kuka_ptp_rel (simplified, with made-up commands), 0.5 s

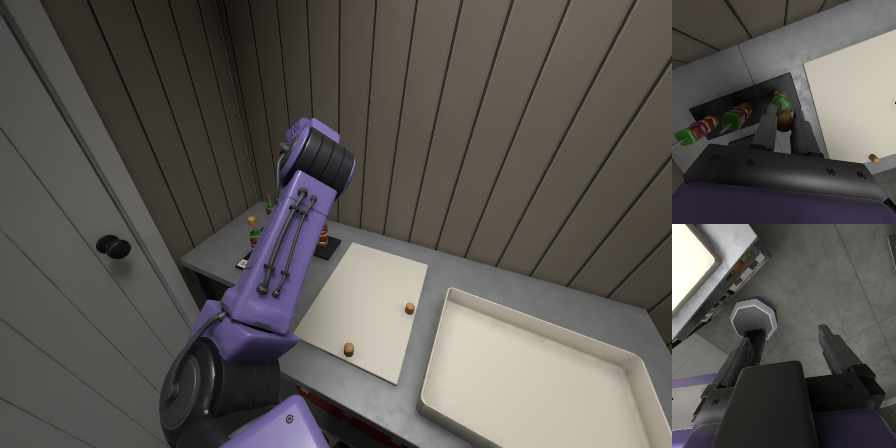R joints 170 75 46 105 42 164 135, 374 -402 357, 0 0 -100, 0 -100 0, 94. L joints 131 20 -62 65 72 -85 134, 465 669 203, 21 -1 -98, -1 -100 1, 23. Torso joints 748. Base. Head 55 36. Camera 100 73 620, 46 66 -59, 82 -58 0

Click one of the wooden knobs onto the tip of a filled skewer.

R: PTP_REL {A1 -0.12, A2 -0.11, A3 0.16, A4 0.03, A5 0.10, A6 -0.01, A7 0.14}
L: PTP_REL {A1 -1.13, A2 -0.22, A3 -1.03, A4 -0.39, A5 1.80, A6 -0.77, A7 -0.59}
L: GRIP(13.5)
